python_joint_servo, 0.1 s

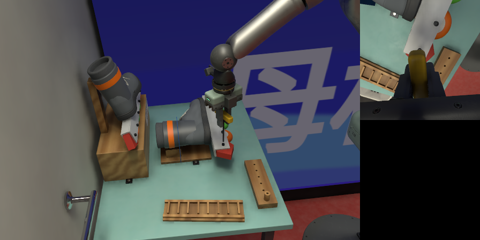R joints 20 34 22 93 -15 56 71, 588 -37 211, 0 0 -100, -90 -44 0, 17. Torso joints 582. Base. Camera 750 792 833, -2 -81 -58, -99 8 -7
arm.servo_j([0.340, 0.593, 0.380, 1.629, -0.254, 0.970, 1.239])
arm.gripper.move(0.017)
torso.move(0.582)
base.move(0.000, 0.000, 0.000)

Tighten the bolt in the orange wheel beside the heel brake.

arm.servo_j([0.396, 0.595, 0.433, 1.629, -0.287, 0.983, 1.114])
arm.gripper.move(0.000)
